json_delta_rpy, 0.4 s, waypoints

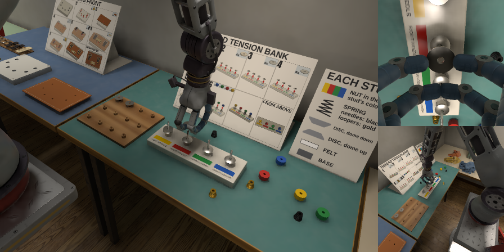R 644 -137 97, -1 0 -100, 100 1 -1, 25, tips 18 -20 131, 18 21 131, -18 5 130, -18 -7 130. Base. Camera 120 -429 575, 68 40 -62, 55 -84 6

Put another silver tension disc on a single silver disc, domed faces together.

{"arm": {"position": {"x": -0.8, "y": -0.8, "z": -4.9}, "rotation": {"roll": -0.1, "pitch": 0.0, "yaw": 0.0}, "grip": 0.08, "thumb": {"thumb_x": 0.0, "thumb_y": 4.9, "thumb_z": -2.3}, "index": {"index_x": 0.0, "index_y": -6.8, "index_z": -3.6}, "middle": {"middle_x": 0.0, "middle_y": -5.0, "middle_z": -2.6}, "ring": {"ring_x": 0.0, "ring_y": 4.0, "ring_z": -2.7}}}
